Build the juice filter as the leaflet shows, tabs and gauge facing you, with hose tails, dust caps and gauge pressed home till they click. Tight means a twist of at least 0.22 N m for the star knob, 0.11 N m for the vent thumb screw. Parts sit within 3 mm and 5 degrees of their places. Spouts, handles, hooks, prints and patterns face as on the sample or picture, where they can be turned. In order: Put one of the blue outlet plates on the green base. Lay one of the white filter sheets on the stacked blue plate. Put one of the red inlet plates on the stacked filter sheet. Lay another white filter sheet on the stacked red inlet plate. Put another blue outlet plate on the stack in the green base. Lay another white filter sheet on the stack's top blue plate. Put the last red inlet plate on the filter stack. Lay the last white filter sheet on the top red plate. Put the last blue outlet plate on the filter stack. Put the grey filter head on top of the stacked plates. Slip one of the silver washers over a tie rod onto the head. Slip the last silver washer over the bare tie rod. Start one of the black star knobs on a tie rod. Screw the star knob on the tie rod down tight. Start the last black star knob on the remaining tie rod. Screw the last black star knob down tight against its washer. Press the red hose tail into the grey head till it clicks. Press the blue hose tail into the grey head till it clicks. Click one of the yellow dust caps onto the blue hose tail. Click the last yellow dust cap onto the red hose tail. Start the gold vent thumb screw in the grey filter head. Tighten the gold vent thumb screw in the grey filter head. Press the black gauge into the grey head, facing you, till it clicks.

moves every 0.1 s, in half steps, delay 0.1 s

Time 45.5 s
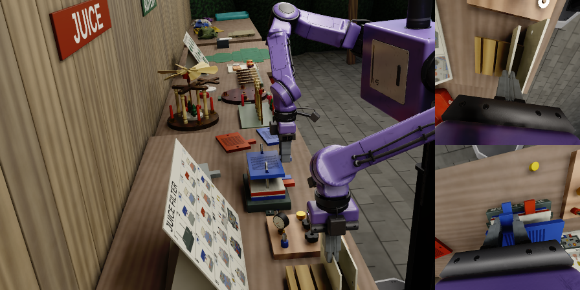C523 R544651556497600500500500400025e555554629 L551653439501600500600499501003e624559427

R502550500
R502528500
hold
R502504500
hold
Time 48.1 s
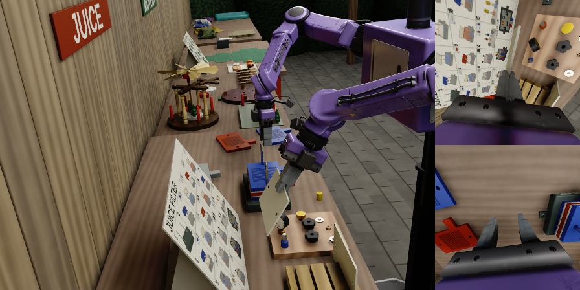C523 R533656607499600500514500401043e574563669 L528629477447584498584554501003e620552430

R470530633500490500500 L464488618502502550500
R470530633500490500505 L480492621501502552500
R472530633500490500500 L496498624501502552500
R472530629502490500506 L510504625501502552500
R474530625502490500500e535526522 L520510625501502552500
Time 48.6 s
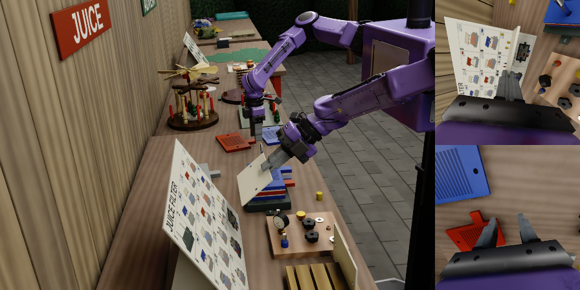C523 R527662634500600499521499402049e586569679 L523628501421561498561579500003e604552437

R477532607502492500500e521520513 L528512625502502550500
R482538579502494500500e504518504 L532512626502502550500
R490536548502496500500 L536512626502502550500
L538512624502502550500
R498512508 L538512620502500550500
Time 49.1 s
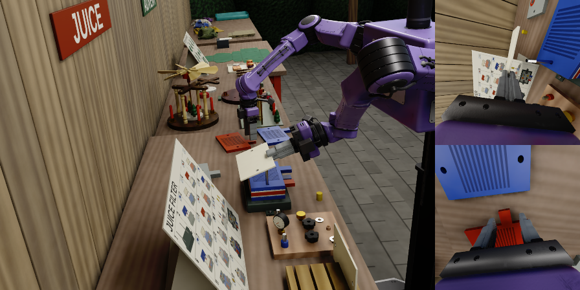C523 R523669652500600500526500403049e590573682 L528630526405530499530595500003e581556461

R500502502500500500500 L539512614502500548500
L533516596502500540500e475538685
L527522569501500528500e491536636
L516526541501500516500
L509526518
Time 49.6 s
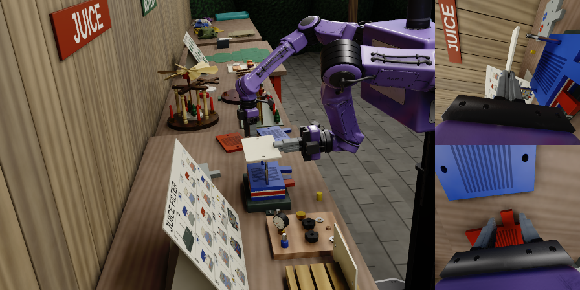C523 R523670653500600500526500404049e590573681 L534633546400502499502600500003e570563499

L504520504
L502512500
R500500500
hold
hold
